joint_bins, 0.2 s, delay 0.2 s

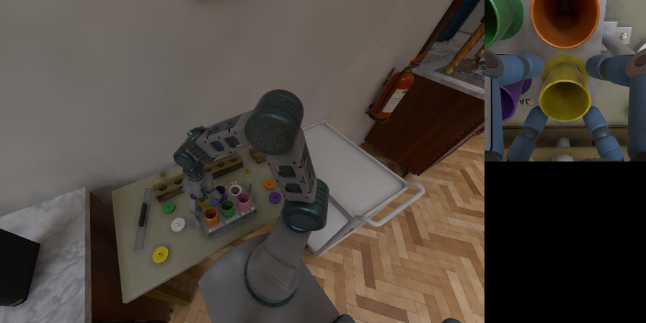R joints 62 -102 19 116 0 46 -4, 405 76 96, 0 0 -100, 72 69 0, 63, tips 0 -42 157, 40 0 157, 0 41 158, -40 0 157. Torso joints 583. Base. Camera 8 125 752, 57 -32 -76, -49 -87 0

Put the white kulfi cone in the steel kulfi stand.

127 129 122 127 128 135 128 108 128 128 128 128 128 128 128 128 128 128 128 128 128 128 128 128
